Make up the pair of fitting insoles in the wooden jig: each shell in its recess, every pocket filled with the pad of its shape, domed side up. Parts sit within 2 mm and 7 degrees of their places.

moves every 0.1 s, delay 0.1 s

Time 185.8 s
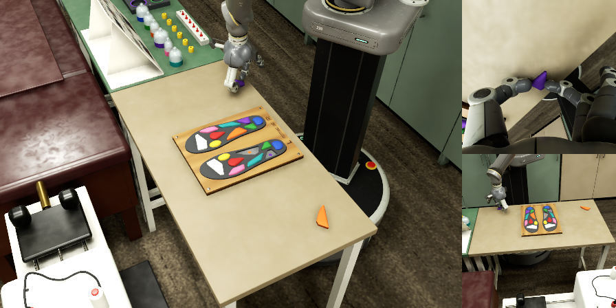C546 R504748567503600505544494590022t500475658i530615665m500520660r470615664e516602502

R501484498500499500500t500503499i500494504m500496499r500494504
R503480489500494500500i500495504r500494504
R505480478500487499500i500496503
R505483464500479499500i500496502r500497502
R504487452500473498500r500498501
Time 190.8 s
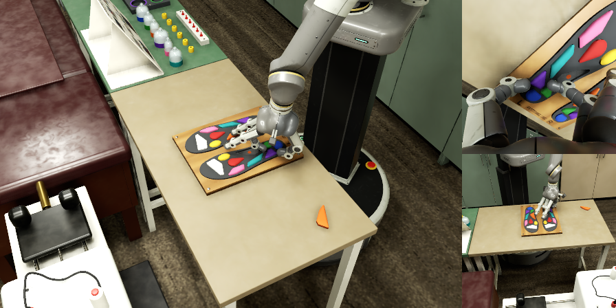C546 R526744481492600504404491527029t500472658i530624658m500525660r470622659e574585484

R509481483t500505499i500496504m500494498r500495504
R514487473t500500501i500501500m500501500r500500499
R519494465500500499500r500504497
R523498458r500503497
R524500454t500499500r500505496
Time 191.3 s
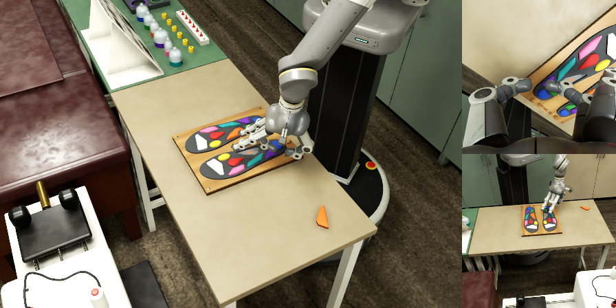C546 R532735470493600504404492528023t500475658i530622659m500522659r470620662e588584485

R526501453499500500500
R526500452
R525500453499500499500r500501499e525519494
R525501454
R522503459
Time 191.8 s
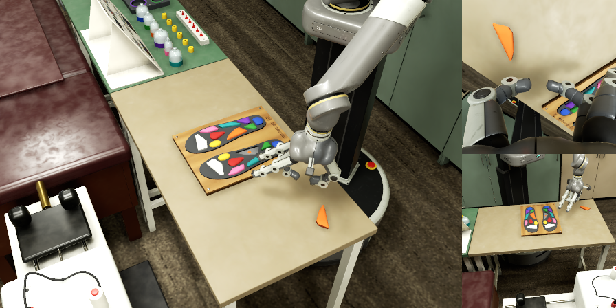C546 R545735446493600503404492528026t500474658i530624658m500524659r470624657e604593481

R518506466
R513510475
R509511483498500499500
R504510491
R500509498
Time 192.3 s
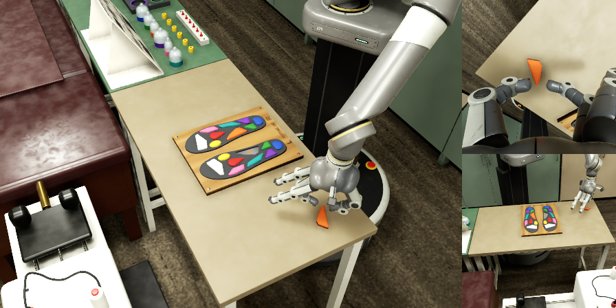C546 R556739427494600503404493528026t500474658i530624658m500524659r470625657e610603478

hold
R500502500
hold
hold
hold
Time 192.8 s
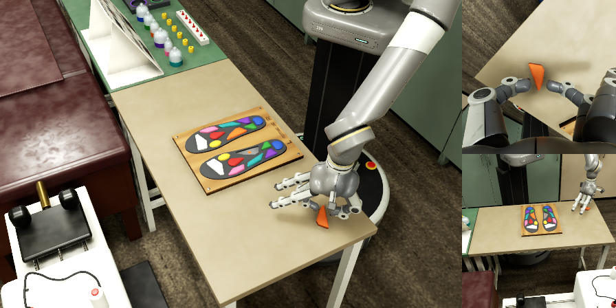C546 R556742426494600502404494528026t500474658i530624658m500524659r470625657e609604477

R500506500
R500513500
R500514500
R500511501
R500507501
